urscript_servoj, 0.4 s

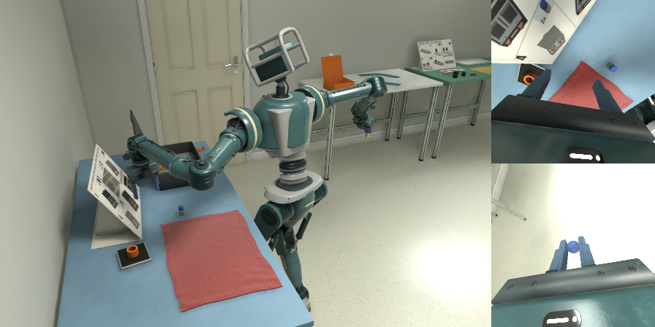R joints 68 139 -112 107 -137 39 -85, 6 -737 99, -3 -63 -78, -100 6 -1, 21. L joints 105 119 -95 109 86 -101 -12, 209 580 178, -1 0 -100, -4 -100 0, 81. Torso joints 417. Base. Camera -998 1153 945, 66 -60 -46, -69 -73 -3
servoj([1.1952, 2.4344, -1.9559, 1.8700, -2.3865, 0.6844, -1.4827]) # right
rq_move(206) # right
servoj([1.8384, 2.0754, -1.6629, 1.9052, 1.4927, -1.7541, -0.2138]) # left
rq_move(68) # left
set_torso([0.417])
set_base([0.000, 0.000, 0.0000])

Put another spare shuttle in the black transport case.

servoj([1.1859, 2.4393, -1.9450, 1.8750, -2.3763, 0.6851, -1.4884]) # right
rq_move(251) # right
servoj([1.7991, 2.1352, -1.7465, 1.6497, 1.4407, -1.6049, -0.5293]) # left
rq_move(84) # left
set_torso([0.413])
set_base([0.000, 0.000, 0.0002])
